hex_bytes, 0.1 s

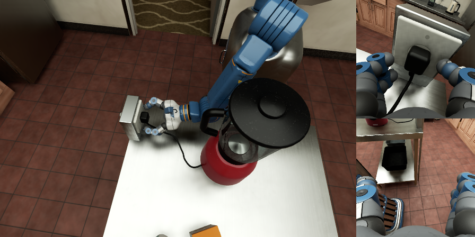R 48 532 990, -23 45 -86, -96 4 28, 115, tips 0 -72 116, 15 70 117, -15 70 117. L -92 621 322, -97 23 -4, -12 -34 93, 60, tips 0 42 114, 16 -40 117, -15 -40 117. Camera 725, 2 89 46, 100 -2 0

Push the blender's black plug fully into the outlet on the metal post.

8008008008008008000008008008008008008008008008008008008008008008005B5800800800800800800800800800
